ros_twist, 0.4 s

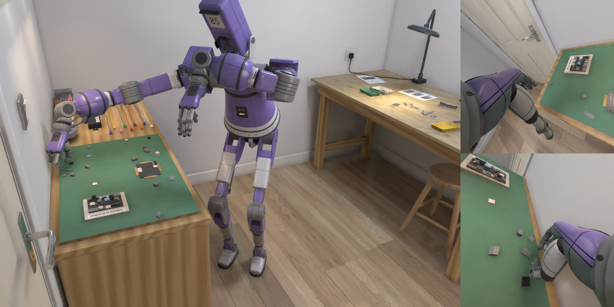R 586 -570 29, 0 1 -100, 99 14 0, 12, tips 17 28 106, 18 66 108, 6 43 74, -10 40 66. L 532 -39 251, 0 0 -100, -100 0 0, 96, tips 15 12 123, 21 -106 124, 4 -106 125, -13 -107 122. Base. Camera 1640 487 766, -84 -29 -46, -32 95 0

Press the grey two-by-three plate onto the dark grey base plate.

right_twist: {linear: {x: 0.004, y: 0.022, z: -0.014}, angular: {x: 0.00, y: 0.00, z: 0.00}}
right_gripper: {position: 0.012}
right_thumb: {thumb_x: 0.000, thumb_y: 0.000, thumb_z: 0.000}
right_index: {index_x: 0.000, index_y: 0.000, index_z: 0.000}
right_middle: {middle_x: 0.000, middle_y: 0.000, middle_z: 0.000}
right_ring: {ring_x: 0.000, ring_y: 0.000, ring_z: 0.000}
left_twist: {linear: {x: 0.000, y: 0.000, z: 0.000}, angular: {x: 0.00, y: 0.00, z: 0.00}}
left_gripper: {position: 0.096}
left_thumb: {thumb_x: 0.000, thumb_y: 0.000, thumb_z: 0.000}
left_index: {index_x: 0.000, index_y: 0.000, index_z: 0.000}
left_middle: {middle_x: 0.000, middle_y: 0.000, middle_z: 0.000}
left_ring: {ring_x: 0.000, ring_y: 0.000, ring_z: 0.000}
cmd_vel: {linear: {x: 0.000, y: 0.000}, angular: {z: 0.000}}
